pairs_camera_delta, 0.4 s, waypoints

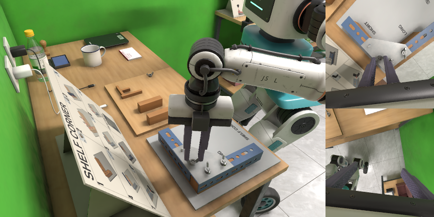R 90 -574 1115, 0 78 63, -11 -62 77, 128. L 77 113 579, 0 78 63, 100 4 -5, 23. Base. Camera 548, 0 -78 -63

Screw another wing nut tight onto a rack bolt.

R: position x=+0 y=+0 z=+0 | L: position x=+0 y=+0 z=+0 rotation rx=-0.1 ry=-43.1 rz=-34.6 | base forward=+0 left=+0 turn_left=+0.0
